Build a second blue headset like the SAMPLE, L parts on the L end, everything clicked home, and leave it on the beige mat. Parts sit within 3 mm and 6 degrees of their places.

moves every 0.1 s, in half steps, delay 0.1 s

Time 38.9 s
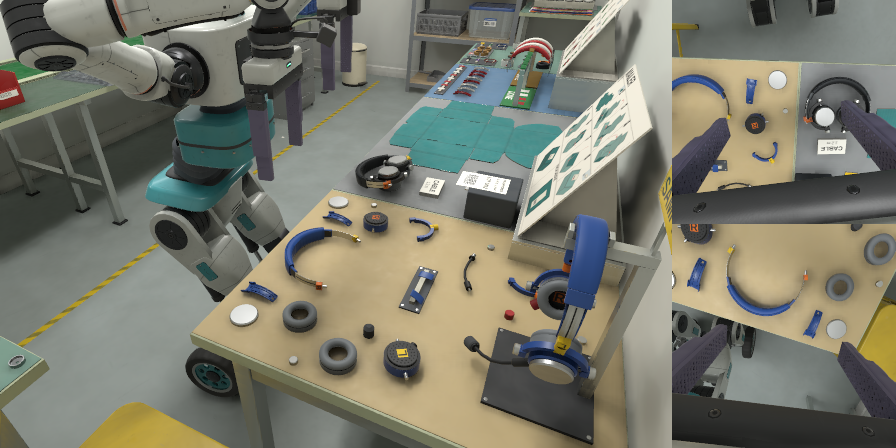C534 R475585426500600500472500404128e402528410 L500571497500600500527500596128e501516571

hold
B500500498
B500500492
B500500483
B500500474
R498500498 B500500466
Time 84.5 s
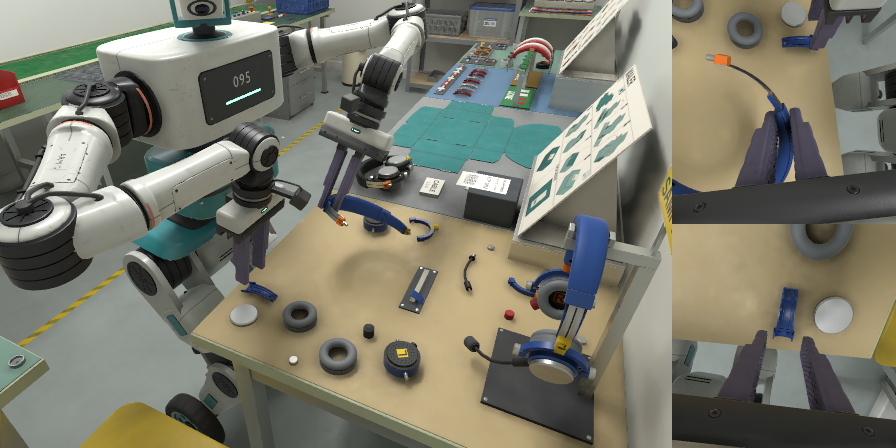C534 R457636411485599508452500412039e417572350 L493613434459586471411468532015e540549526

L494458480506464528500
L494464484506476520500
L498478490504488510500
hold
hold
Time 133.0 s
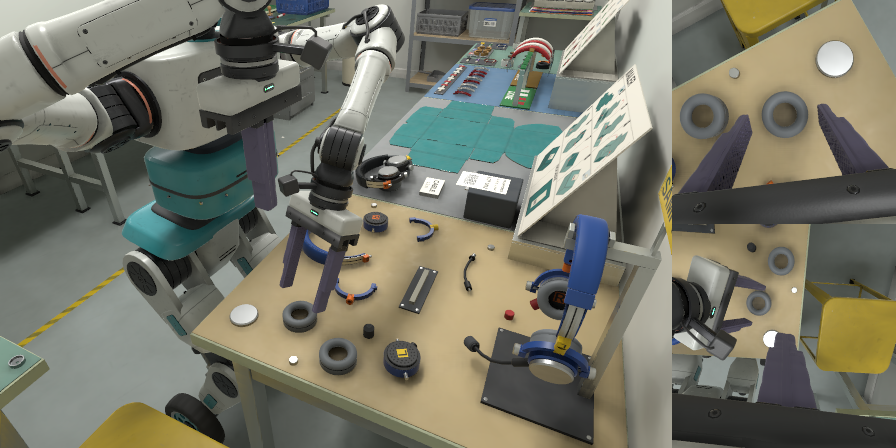C534 R474578379500600500448500415000e408536355 L482636394473593474430500572076e519544478

L486552488
L492536490
L496518494
hold
hold
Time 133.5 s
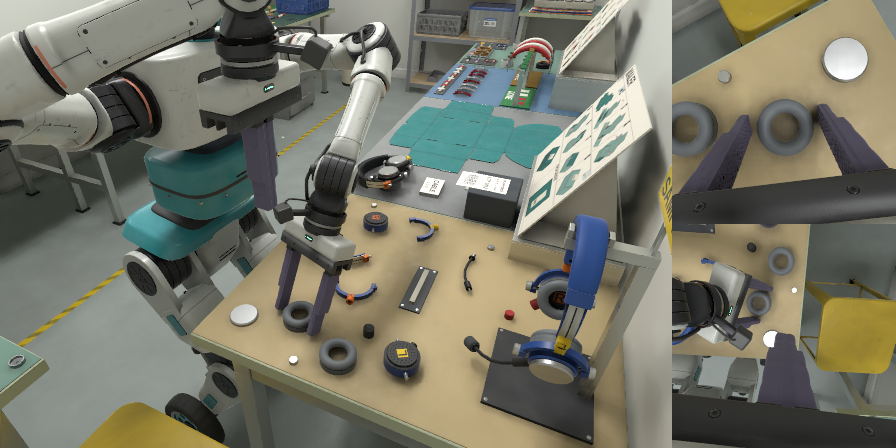C534 R474578379500600500448500415000e408536355 L479646391473593474431500572076e517551474

L500500502500498500468
hold
hold
hold
hold
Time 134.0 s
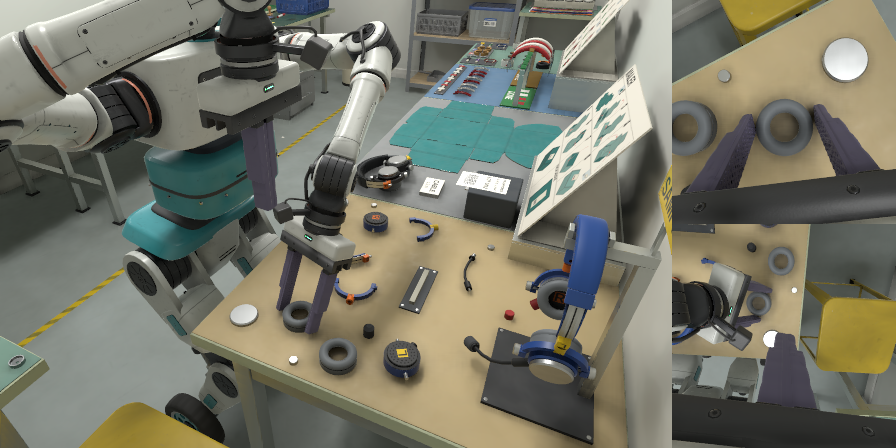C534 R474578379500600500448500415000e408536355 L479646391473593473430500571061e517551474

hold
hold
hold
R530508506500498498528 L508478516500504500500
R562518509498496494500 L520458536500508498500
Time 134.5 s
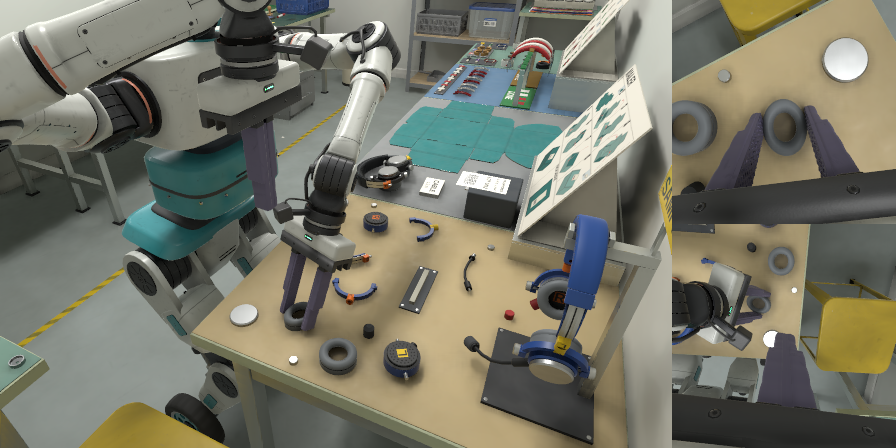C534 R475579379500600500448500415000e408536354 L479646392473593474430500572047e517551474

R588524513496496490500 L535456562500514498500
R602528515496494486500 L545466584502524498500e547472570
R608528517494492482500 L551474596504532498500e547480576
R610530517494490480500 L551480600504538498500
R610530517492490480500e556504520 L551482602504542500500
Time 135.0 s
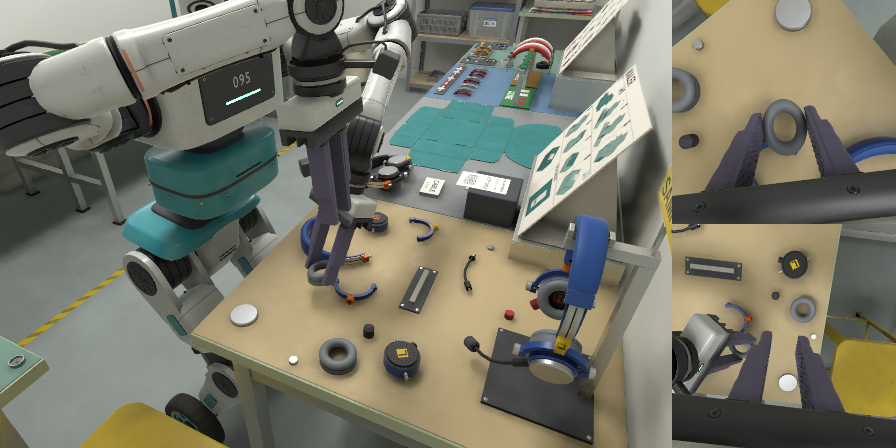C534 R501586383512599496454502411028e423536358 L491635412471593480447501584047e527542490

R610530517492490478500e554504522 L553484602504544500500
R612528517492490476500 L553486602502544502500
R610528515492490476500 L551488602502542502500
R610528515490490478500 L553490602502540502500
R610528515490490478500 L553492602502538502500e513506572
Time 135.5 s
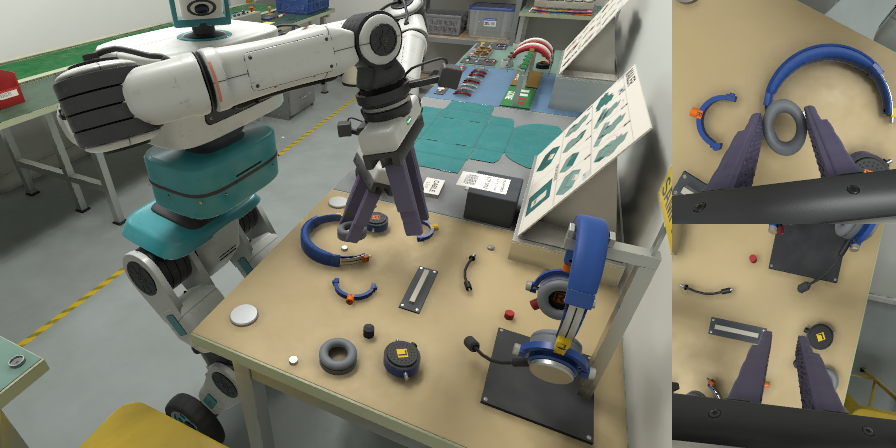C534 R534595388533594490464503407028e443539366 L507631443465593495487501599047e538545518

R612530517490490478500 L553496600502534504500e507502568
R610528515490492480500 L549500594502528504500
R608526515492494482500 L539508574502518502500
R602526515492494484500 L526514550
R582522511494496488500 L512510526502502500500
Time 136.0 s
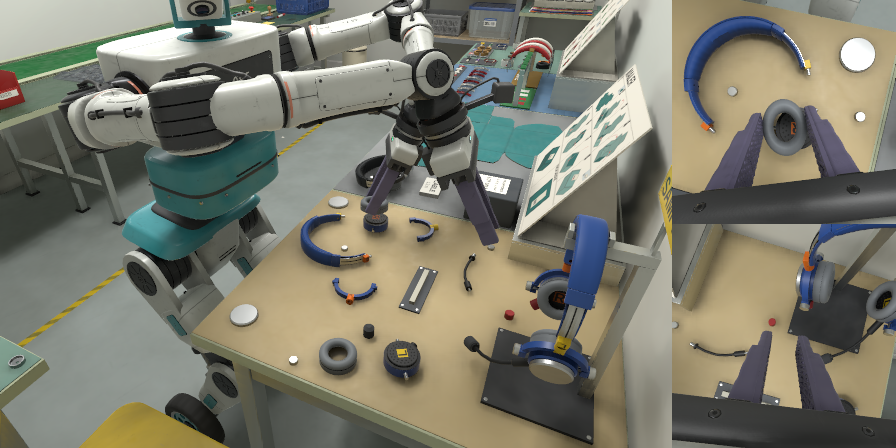C534 R561602392547587487471501404028e457545376 L518631464462593502508501600047e539546533

R558514508496498492500
R530506504
R510502500
hold
hold
L502520498
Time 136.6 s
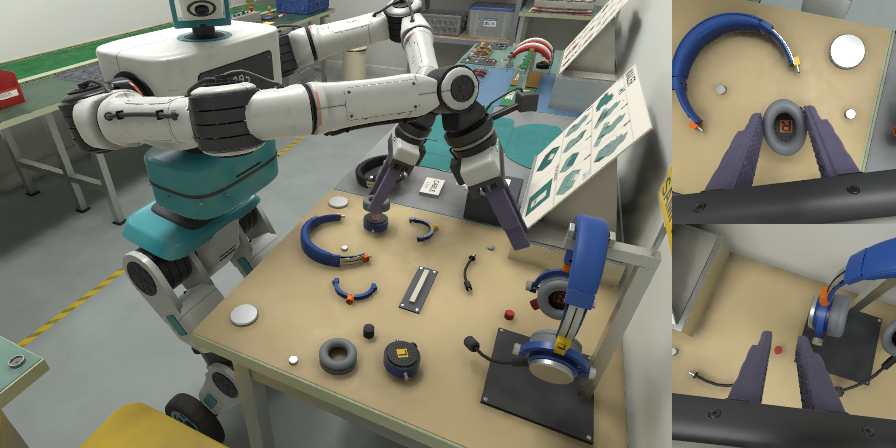C534 R572605394551585485472500404028e465550385 L518632466462592503508500600047e539547535

L502538498
L500538500
L498528500
L498520500
L500520502500500498500
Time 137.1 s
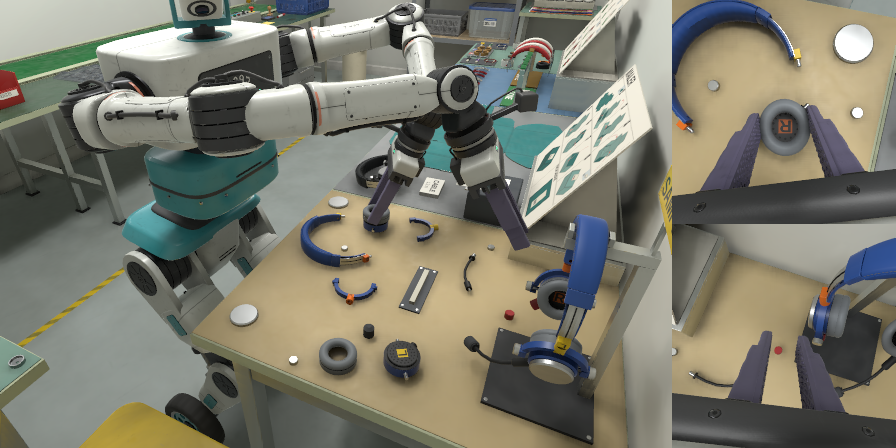C534 R572605394551585485472500404028e465550385 L518639465462592503508500600053e540551534

L498526504
L498532506502500498500
hold
L498530506
hold
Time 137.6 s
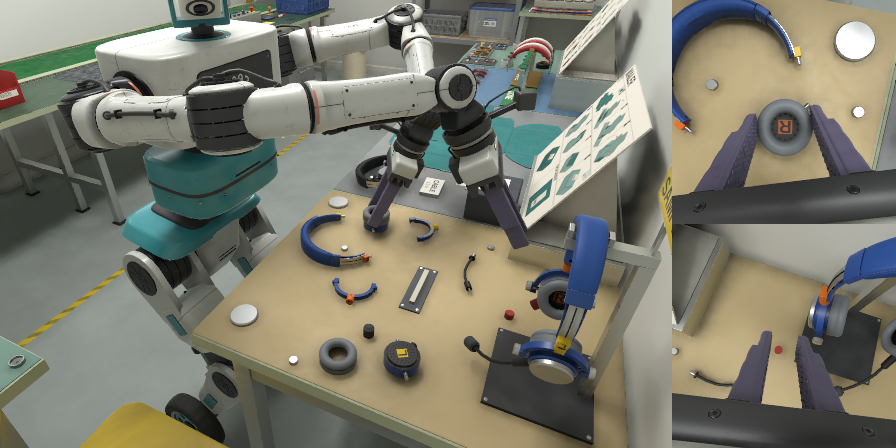C534 R571605394551585485472500404028e465550385 L519640465463593503509500600059e540551533

hold
L498520504500500500500
L500506502
L502484494500494502500e498488498
R500504500 L504460486500486502500e496478502
R496534502 L508452478502468504500e494474508
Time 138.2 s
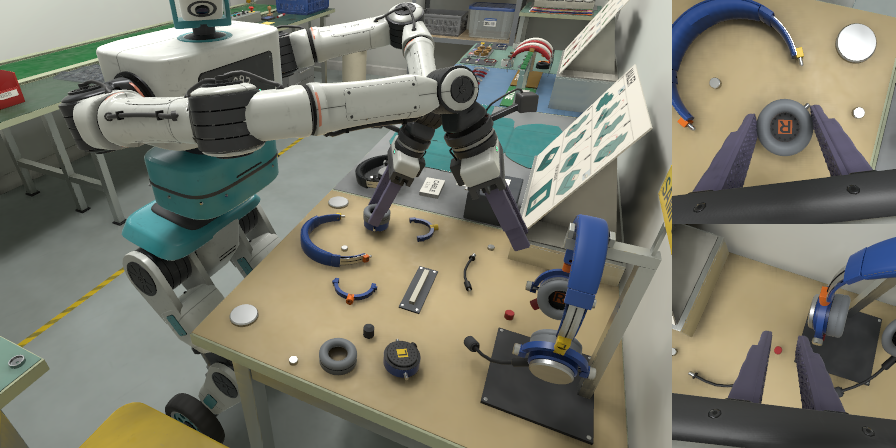C534 R572605394551585485472500404028e465550384 L519638464462593502505500600060e540550534

R492572502 L510460472504450506500e496484512
R494602500 L512472470504440510500e496490520
R496612500 L510478470504440512500
R502598500 L510482472504440514500
R510570498 L510484474506440514500
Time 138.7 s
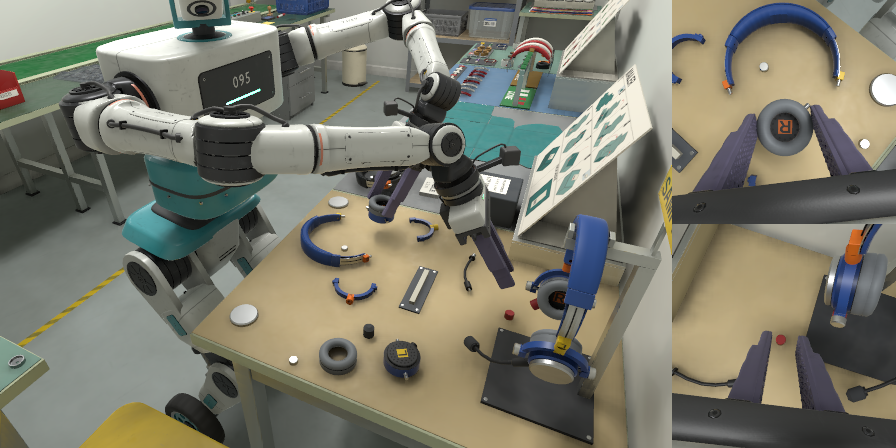C534 R570628394551585485472500404028e465559382 L521628457458589486457494590060e539546537

R508536498 L510486476506442518500
R502510500 L510486474506442520500
L508486474506444522500
L510486474506444524500e496494514
L510488474506444526500
